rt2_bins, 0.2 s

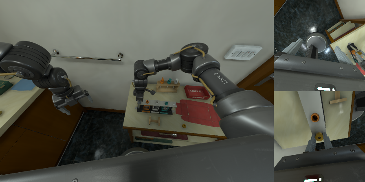R 491 -80 950, 0 0 -100, -98 21 0, 25. L 400 261 1103, 0 0 -100, 47 -88 0, 110. Camera 124 -10 1538, 61 -8 -79, -13 -99 0

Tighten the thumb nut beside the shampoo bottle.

0 128 128 127 128 128 36 227 128 128 128 128 128 128 0
